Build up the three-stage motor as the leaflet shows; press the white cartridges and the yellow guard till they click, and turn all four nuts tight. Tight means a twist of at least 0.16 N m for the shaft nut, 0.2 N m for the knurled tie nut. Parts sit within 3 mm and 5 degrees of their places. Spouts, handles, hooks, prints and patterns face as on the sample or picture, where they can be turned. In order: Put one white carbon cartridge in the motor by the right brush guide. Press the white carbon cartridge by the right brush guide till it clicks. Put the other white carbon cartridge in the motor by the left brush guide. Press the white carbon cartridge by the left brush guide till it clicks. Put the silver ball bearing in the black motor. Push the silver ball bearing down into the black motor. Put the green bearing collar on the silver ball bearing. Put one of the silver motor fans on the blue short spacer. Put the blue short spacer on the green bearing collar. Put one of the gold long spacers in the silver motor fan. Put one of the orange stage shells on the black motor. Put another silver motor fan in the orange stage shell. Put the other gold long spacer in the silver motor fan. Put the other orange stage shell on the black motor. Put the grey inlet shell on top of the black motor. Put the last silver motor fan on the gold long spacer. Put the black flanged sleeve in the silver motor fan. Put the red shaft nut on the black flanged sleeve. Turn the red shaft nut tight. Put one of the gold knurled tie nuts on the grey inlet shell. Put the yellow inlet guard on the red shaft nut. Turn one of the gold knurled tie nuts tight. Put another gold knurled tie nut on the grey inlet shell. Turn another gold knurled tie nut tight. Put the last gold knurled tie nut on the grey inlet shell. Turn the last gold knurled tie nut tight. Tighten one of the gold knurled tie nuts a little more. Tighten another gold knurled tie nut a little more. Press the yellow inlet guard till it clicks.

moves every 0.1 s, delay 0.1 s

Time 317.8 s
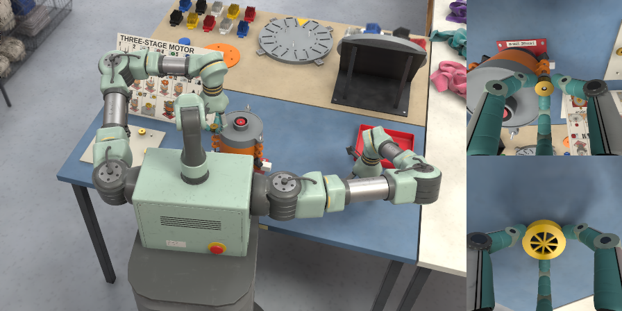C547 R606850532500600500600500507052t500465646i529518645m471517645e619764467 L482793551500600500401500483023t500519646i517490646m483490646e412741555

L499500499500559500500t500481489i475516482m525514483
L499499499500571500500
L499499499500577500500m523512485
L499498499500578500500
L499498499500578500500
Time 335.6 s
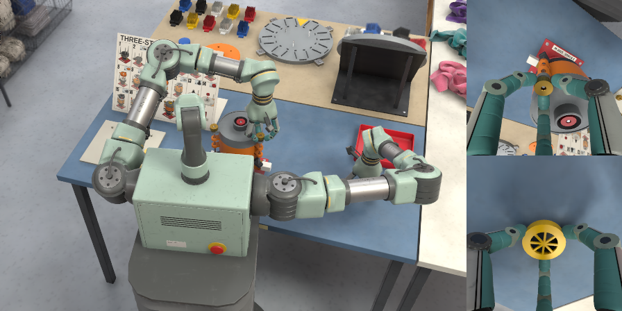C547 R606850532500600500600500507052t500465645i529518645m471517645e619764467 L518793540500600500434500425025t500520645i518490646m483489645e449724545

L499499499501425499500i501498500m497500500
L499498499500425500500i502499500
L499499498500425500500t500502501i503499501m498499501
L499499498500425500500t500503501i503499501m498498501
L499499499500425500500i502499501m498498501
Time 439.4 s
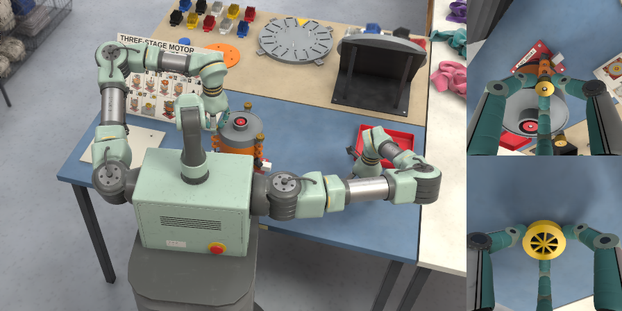C547 R606850532500600500600500507052t500466645i529518645m470518645e619764467 L482794551500600500414500550026t500520647i517490647m480489647e411731552

L498498499500517500500
L498498499500531500500t500489494i485509491m519511489
L498498499500547500500t500488494i484510491m520511489
L499498499500561500500m521509489
L499498498500568500500t500488494i483511489m522508488
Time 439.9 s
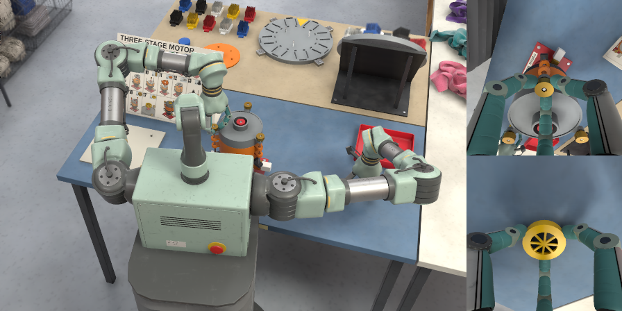C547 R606850532500600500600500507052t500466645i529518645m470518645e619764467 L482794551500600500446500584020t500518645i515490645m483493645e411729552

L499497498500570500500t500489495i485511491m517505492
L499497498500571500500
L499497498500571500500t500487494i484511490m518505491
L499498498500571500500t500485492i481512487m520507489
L498498498500571500500t500483491i478514485m523508487
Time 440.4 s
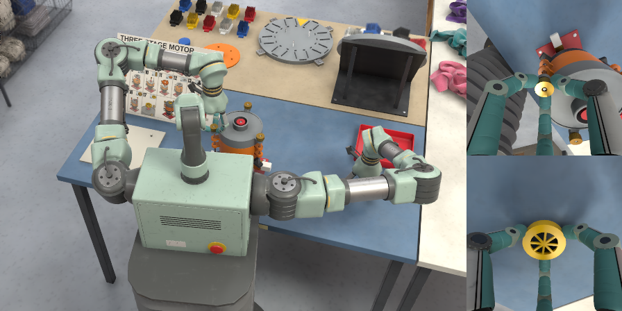C547 R606850532500600500600500507052t500466645i529518645m470518645e619764467 L482794551500600500531500595020t500518645i515492645m484492645e412727551

L498497498500571500500t500482490i477514484m523509486
L498497498500571500500
L498497499500571500500
L498497499500571500500
L498497499500571500500
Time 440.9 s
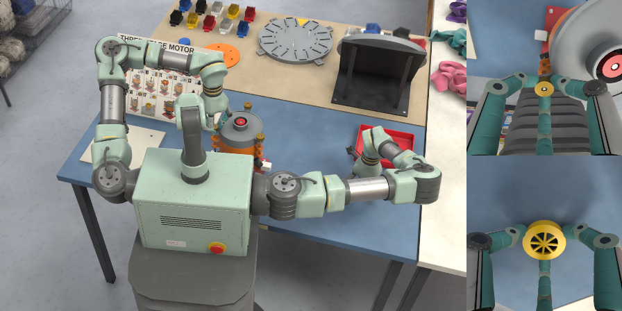C547 R606850532500600500600500507052t500466645i529518645m470518645e619764467 L482794551500600500596500527019t500518645i516492645m485492645e412725550

L498497498500571500500
L498497498500571500500
L498497498500559500500
L498497498500538500500i477515483m523508487
L498497498500518500500
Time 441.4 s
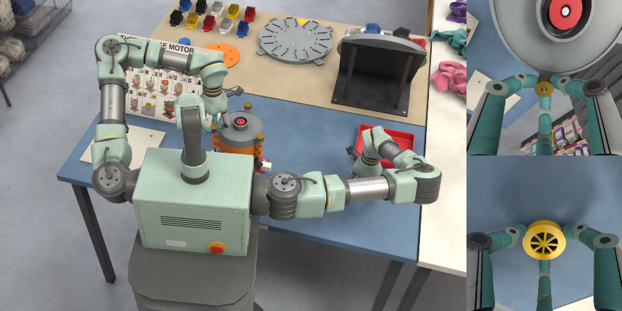C547 R606850532500600500600500507052t500466645i529518645m470518645e619764467 L482794551500600500579500439019t500518645i515491645m484493645e412723549

hold
Li478517483
hold
L498497498500502500500t500479488i474520479m528509483
L498497498500511500500t501477486i472521476m530510480
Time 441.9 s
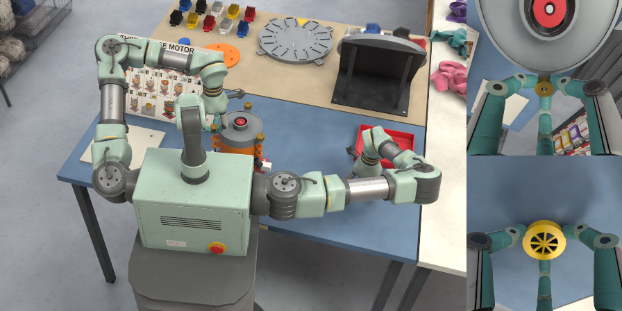C547 R606850532500600500600500507052t500466645i529518645m470518645e619764467 L482794551500600500573500432019t500518645i515491645m484493645e412723549

L498497498500519500500t501476485i471521475m531511479
L498497498500519500500
Ri475485488m525490490 Li471522474
hold
hold
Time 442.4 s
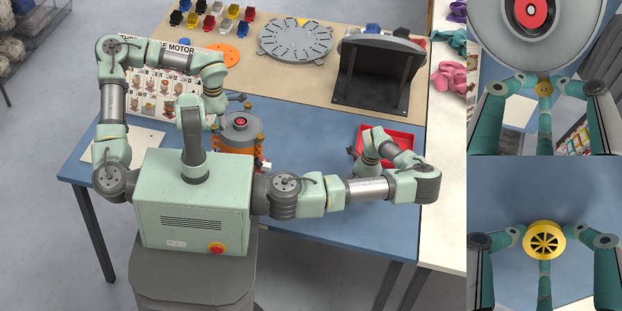C547 R606850532500600500600500507052t500466645i529518645m471518645e619764467 L482794551500600500559500419019t500517644i515491645m484493645e412723549

Li471523474m531510480
hold
L498497498500506500500
Rt501517494i475486489 L498497498500516500500
L498497498500520500500
L498497499500516500500i471524473m531509480
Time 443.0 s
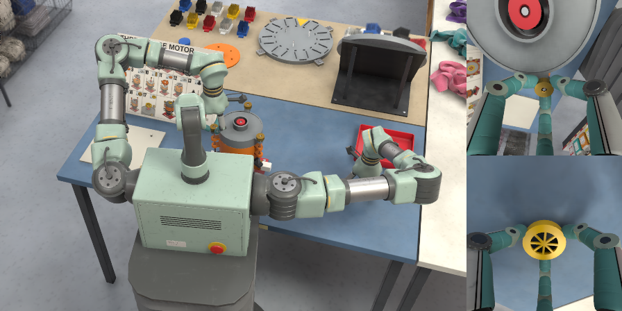C547 R606850532500600500600500507052t500466645i529518645m471518645e619764467 L482794551500600500551500414019t500517644i515491645m484493645e413723549

hold
hold
hold
hold
L498497498500507500500i471524472m531508481
L498497498500513500500
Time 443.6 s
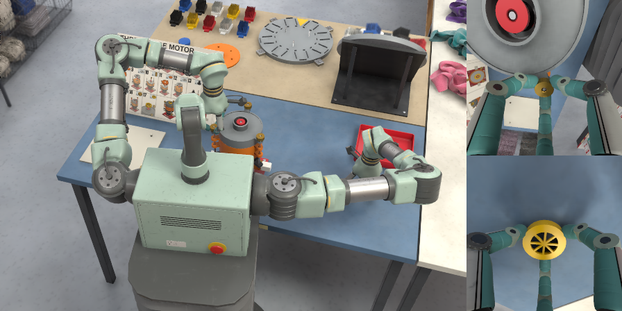C547 R606850532500600500600500507052t500466645i529518645m471519645e619764467 L482794551500600500542500409019t500517644i515491645m484493645e413722549

L498497498500513500500
Rt501516495i475487489m524488491
hold
Li471525472m531507481
L497497499
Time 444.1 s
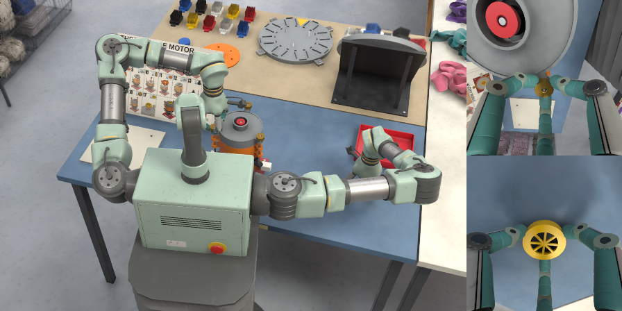C547 R606850532500600500600500507052t500466645i529518645m471518646e619764467 L482794551499600500531500405019t500516644i516496644m483492645e413722549

Lt501478487i468517474m532508480
L497497501501504499500t501480488i470505480m532511478
Rt501516495m523489491 L500498505501511499500t500481489i476496489m531516477
L502498507501513499500i476496489m528516479
L503498507501510499500t500484491
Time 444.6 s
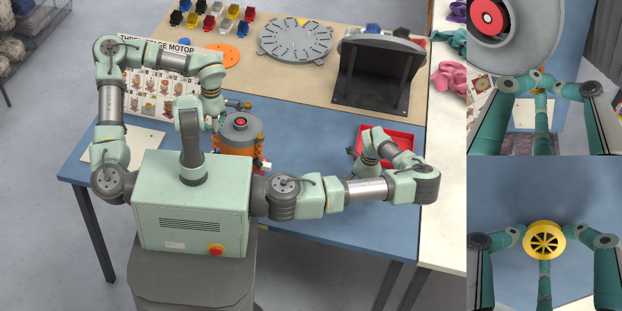C547 R606849532500600500600500507052t500466645i529518645m471518646e618764468 L481794549499600499525500403009t500509641i509512636m491489644e412722549

L503498507501505499500t500483490i475497488m527520477
Lt500482489i475497487m528520476
Li474497486
Lt500482489i475497487m527515478
Lt500487492i481501490m519507487
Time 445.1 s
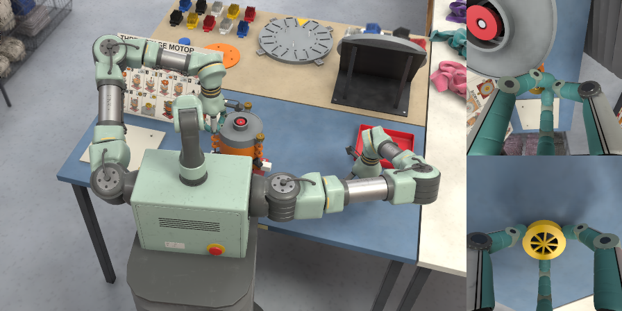C547 R606849532500600500600500507052t500466645i529518645m471518646e618765468 L480793549499600499518499402006t500509642i510512638m492501642e412722549

Lt500495498i493500498m506500498
L503500507501498499500t500501500i501500500m498496501
Rt501515495m523490491 L503500506t500501499i501499500m498495501
Rt501515495 L502500505t500501498i502497499m498495500
Rt501515495 L501496503t500501499i502496500m498495500
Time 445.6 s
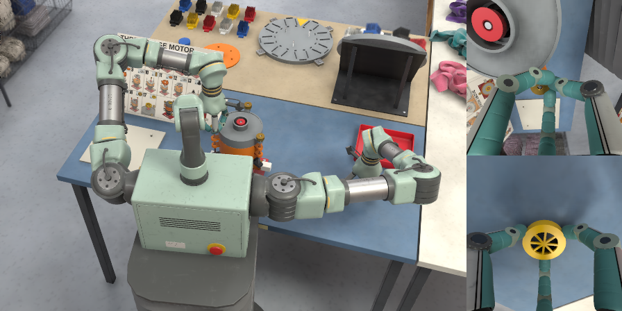C547 R606850532500600500600500507052t500466645i529518645m471518646e619765468 L481793550499600499519499402015t500514644i513513638m486502643e413722549

Rt501516495i475486489 L500492503501501499500t500512501i510486505m491486502
L500488502t500516502i511479508m489484503
L499487500t500517503i514477508m489484503
Lt500506502i508484505m495493502
Lt500499501i503491502m500499501
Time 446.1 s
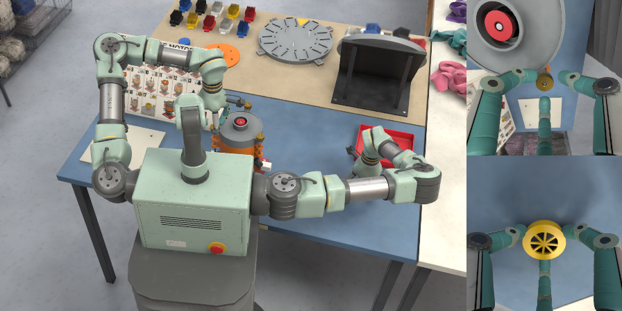C547 R606850532500600500600500507052t500466645i529518645m471518646e619764467 L482790551500600500518500402043t500532646i525491645m474485646e412721548

Rt501515495i476487490 Li499497500
L499498499
Li499500500
Rt501516495i475486489
L499499499500499500500t500498499i497501499m503502499
L499499499500497500500t500488496i485508494m515509494
L499500500500492500500t500496499i495503498m505503498
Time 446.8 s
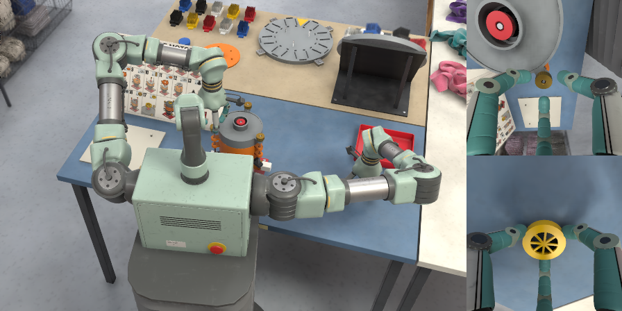C547 R606850532500600500600500507052t500466645i529518645m471518646e619764467 L482789551500600500519500402039t500528646i524487646m476486646e412720548

L499501500500485500500t500487495i484509493m516509492
L499502500500471500500t500505502i506496503m494496503
Rt501515495i476487490 L499503499501452500500
L499504499501436500500t500508504i510494505
L499505499501427500500
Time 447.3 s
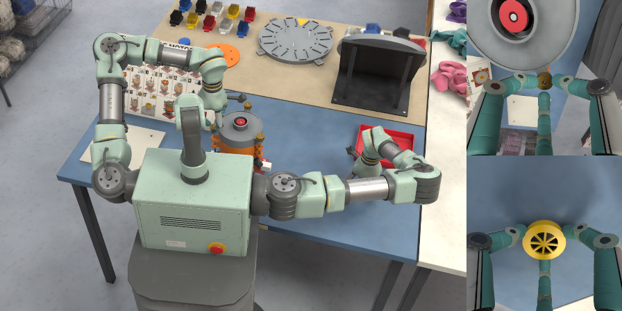C547 R606850532500600500600500507052t500466645i529518645m471518646e619764467 L482790551500600500553500415031t500525646i520488645m481488645e412721548

Rt501516495i475486489 L499506499500424500500
L499506499500423500500
L498505499500436500500
L498503499500458500500
hold
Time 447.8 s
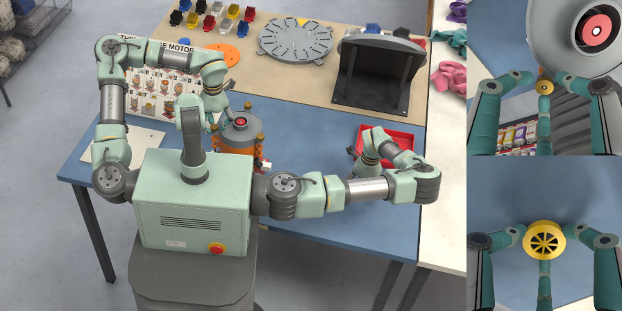C547 R606850532500600500600500507052t500466645i529518645m471518646e619764467 L482793551500600500600500491036t500526647i522487647m478487646e412723549

hold
Rt501515495i476487490
hold
Lt500495500i496502500m503502500
Rt501516495i475486489 L499499499501501500500t500489500i490506500m509506500
L499498499501502500500t500492497i491506496m509505497
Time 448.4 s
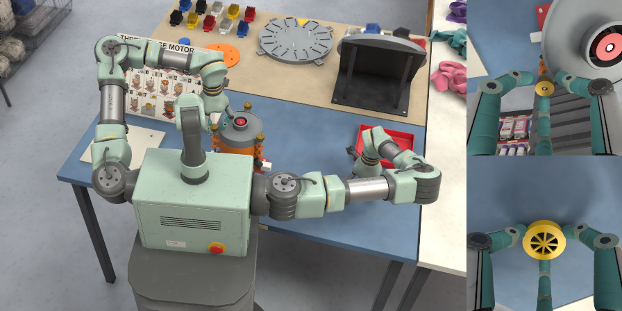C547 R606850532500600500600500507052t500466645i529518645m471518646e619764467 L482793551500600500600500509035t500525647i522487647m478487646e412724550

L499498498500503500500t500497500i498501500m501501500
L499498499500504500500t500495498i496502498m504502498
L499498499500506499500t500484493i483510491m518510490
L499499499500509500500t500474486i470517479m530517479
Rt501515495i476487490 L498499499500512500500t500471482i467520473m534520473
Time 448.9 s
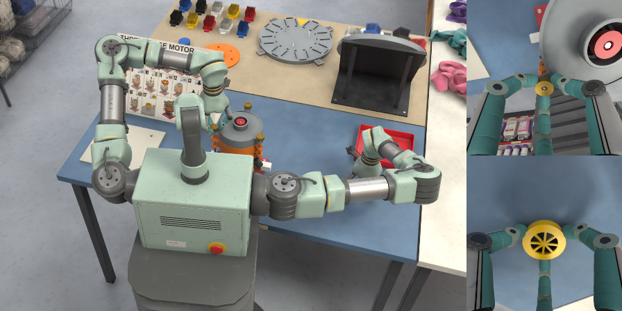C547 R606850532500600500600500507052t500466645i529518645m471518646e619764467 L482793551500600500600501504021t500518646i515491646m484490646e412724550

L498498498500514500500
L498498498500516500500i469520474m534518474
Rt501515495i475486489m524490491 L498498498500517500500i470521475
L498498498500513500500m535516474
hold
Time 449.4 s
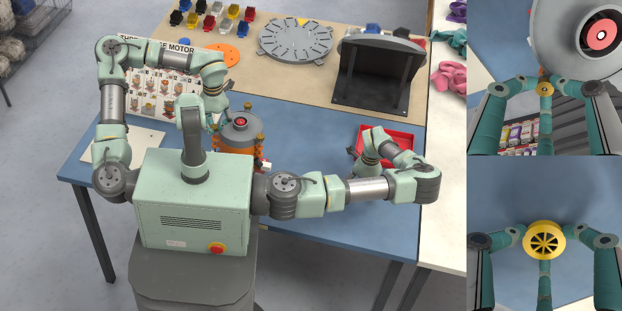C547 R606850532500600500600500507052t500466645i529518645m471518646e619764467 L482794551500600500599500485019t500517646i512489645m483493645e412724549

Li473523476m537514474
hold
Li473524476m537513474
hold
L498498497500504500500t499469479i470527470m542515467
L498498497500511500500t499468478i469528468m542515466
L498498497500513500500t499468478m543515466
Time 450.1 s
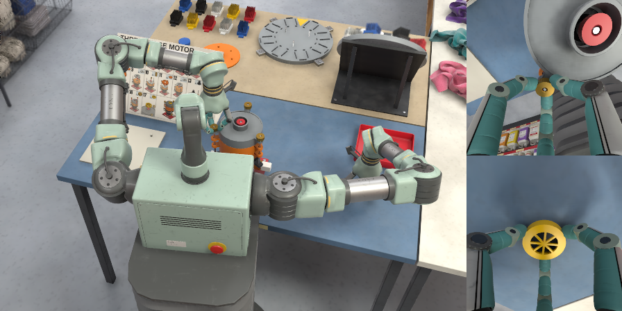C547 R606850532500600500600500507052t500466645i529518645m471518646e619764467 L482794551500600500598500478019t500517646i511489645m482494645e412723549

L498498497500511500500t499468478i469529468m543515465
Lt499468478m544513465
Lt499468478i471531468
Lt499468478m545512465
Lt499468478i471532467
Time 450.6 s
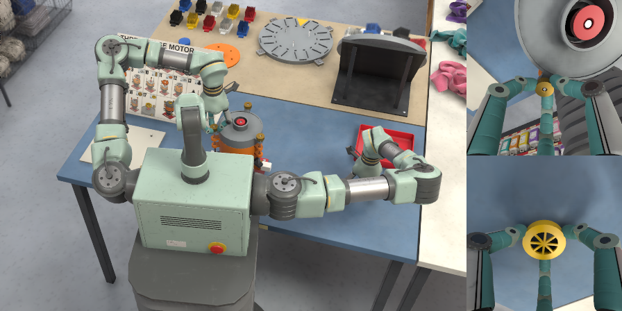C547 R606850532500600500600500507052t500466645i529518645m471518646e619764467 L482793551500600500595500468018t500517646i512488646m484495645e412723549

Lt499468478i469533466m542511467
Lt499468478i469533466m541510468
L499498500500500500500t499483491i481519485m524507486
L499498500500498500500t500499500i499500500m501500500
L499498500500485500500t500501500i501499500m499499500
L499499500500465500500t500502500i502499500m498499500
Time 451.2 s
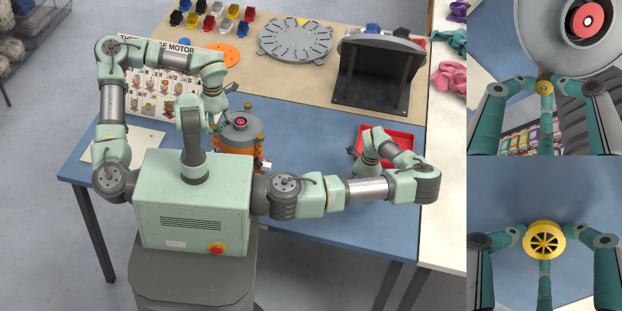C547 R606850532500600500600500507052t500466645i529518645m471518646e619764467 L482793551500600500595500469021t500518647i514487646m483495646e412723549

L498499499500458500500t500503499i503499500m498498499
L498499499500468500500t500506500i506498500m496496500
Lt500506500i506500500m496494500
Li505501500m497495501
Li503501500
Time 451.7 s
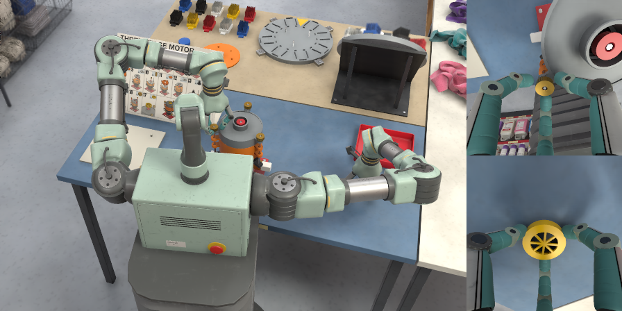C547 R606850532500600500600500507052t500466645i529518645m471518646e619764467 L482793551500600500600500509033t500525646i520486646m478489646e412724550

Li502501500
L499499499t500496500i497503500m503501500
L499499499500501500500t500489500i491506500m510505500
L499499499500502500500t500493498i491505497m509505497
L499499499500503500500t500499500i499501500m502501500
L499499499500504500500t500495499i495503498m505503498
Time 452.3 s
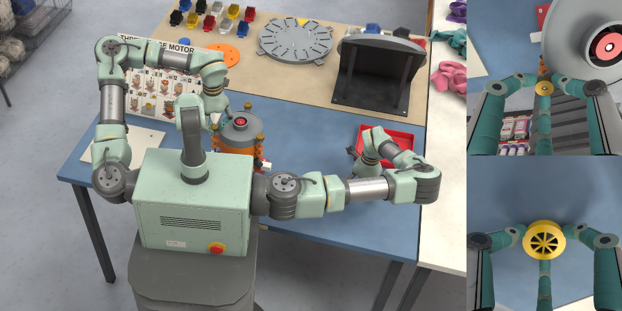C547 R606850532500600500600500507052t500466645i529518645m471518646e619764467 L482793551499600500600501508022t500519646i516490646m483491646e412724550

L499498499500506499500t500484493i482511490m519510490
L499498499500509499500t500474486i469518478m531517478
L499499499500512500500t500472483i467520473m534519473
L499498499500514500500
L499498498500516500500i469520474
